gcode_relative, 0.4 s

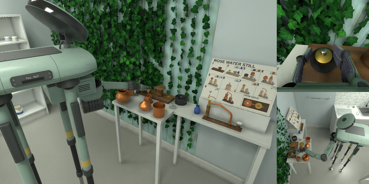R 868 332 50, 86 30 -42, 34 -94 1, 65. Base. Camera -50 -824 724, 53 73 -44, 81 -59 -2

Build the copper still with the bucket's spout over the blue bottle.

G91 G1 X-6.7 Y-3.2 Z26.3 A0.0 B-0.1 C-0.2 S65.0
